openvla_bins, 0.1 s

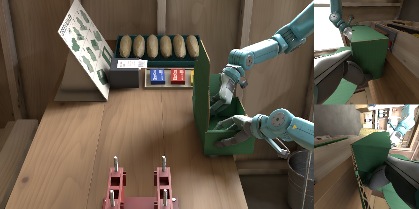R 162 26 1502, -73 62 28, 7 47 -88, 0, tips 12 39 122, 21 52 125, 4 51 124. L 175 107 1300, -79 53 30, 7 57 -82, 4, tips 17 -39 122, 26 -56 125, 4 -60 123. Base. Camera 772, 0 -88 -48

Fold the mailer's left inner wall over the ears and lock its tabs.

128 128 128 128 128 128 0 128 128 128 128 128 128 128 128 128 128 131 130 116 129 127 0 128 128 128 128 128 128 128 128 128 128 128 128
